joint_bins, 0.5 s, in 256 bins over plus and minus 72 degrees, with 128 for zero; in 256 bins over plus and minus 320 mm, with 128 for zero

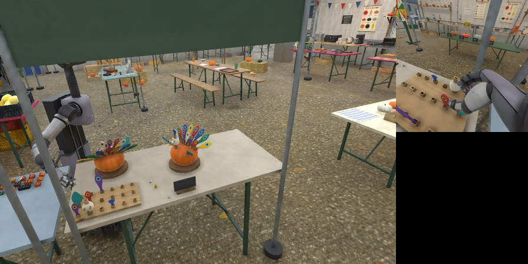R joints 149 124 55 76 -100 -53 28, 376 -629 183, 56 36 -74, 51 -86 -4, 35, tips 13 16 104, 19 63 105, 5 63 105, -9 33 55. Torso joints 825. Base. Camera 1239 -1516 936, -16 89 -43, 99 15 -5

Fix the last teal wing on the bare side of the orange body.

128 127 120 119 139 139 118 110 128 128 128 128 128 128 128 128 128 128 128 128 128 128 128 128
